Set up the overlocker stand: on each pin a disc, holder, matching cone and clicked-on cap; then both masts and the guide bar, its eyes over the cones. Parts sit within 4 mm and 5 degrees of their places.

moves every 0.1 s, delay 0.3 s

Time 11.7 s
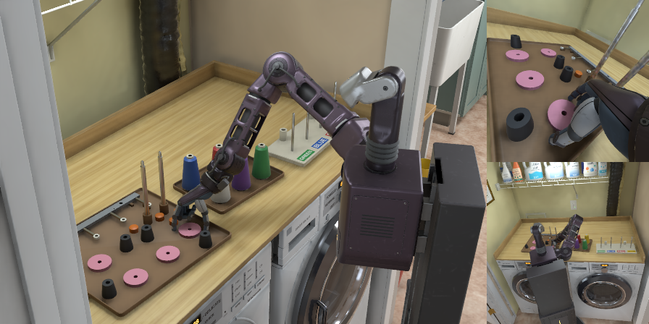C531 R465758597497593463400499506048t512498604i513580605m505536562r492534555l482533550e525669640

Re507514513
R500501499t501501500e509518516
Re509521516
R500500499501500501500e511523517
Re512524517
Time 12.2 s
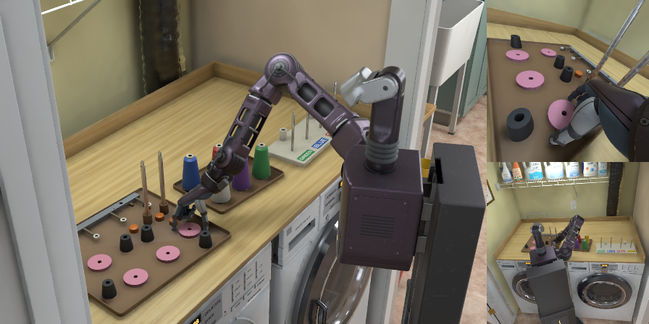C531 R465758597497593463400500506047t512499605i513580605m505536562r492534555l482533550e527672644

Rt500505500i500495500
hold
R500499499i500495500
Rt499505500i500495500
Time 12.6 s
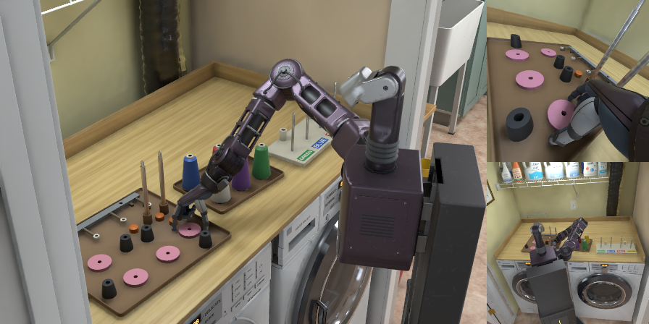C531 R465758597497593463400499506047t513498605i513580605m505536562r492534555l482533550e530680649

Rt499505500i500495500
Rt500504500i500495500
Rt500504500i500495500
Rt500501500i500498500
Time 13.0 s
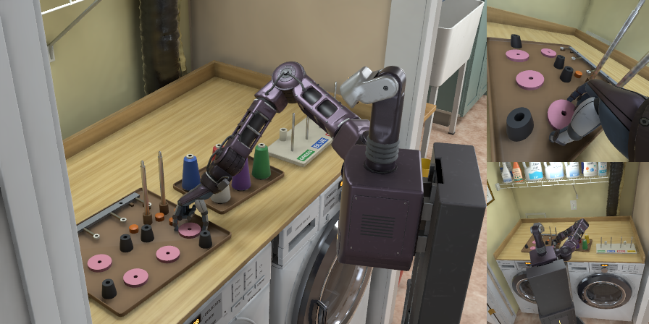C531 R465758597497593463400499506040t513502604i513573605m505536562r492534555l482533550e531680649

Rt500507501i501493500m500500499r500500499l500500499
Rt500513500i501488499m500500497r500500497l500500498
R501497498t500517499i501485498l501500498
R501491498m500500497l501501498
R502483502t500517499i501485498m500500497r500500498l501501498
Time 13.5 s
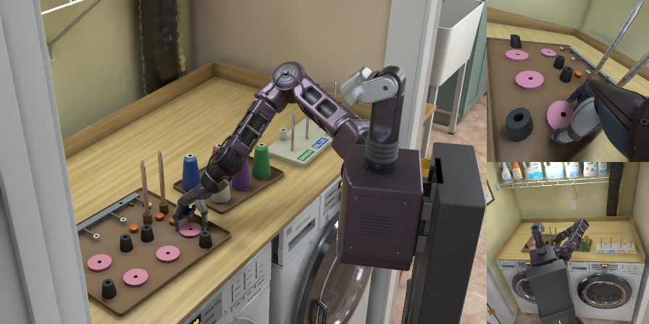C531 R465758597497593463400499506037t513504605i513569606m505537562r492534555l482533550e531680649

R506475508500502500500t501516499r500500498
R512469518500504500500m500500497r500500498l500500498
R518463528500508500500
R521460534500510500500m500500498r500500498l500500498
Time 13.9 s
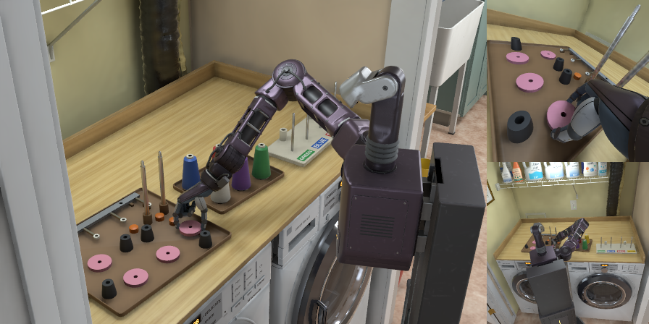C531 R465754597497593463400499507035t512505605i512569605m505537558r492534552l482534547e533675649

R523459537500513500500m500500498r500500498e549471507
R524460537500513500500e550473503
R524460538501514499500m500501498r500501498l500501498e551474499
R525462539501513499500e550474495
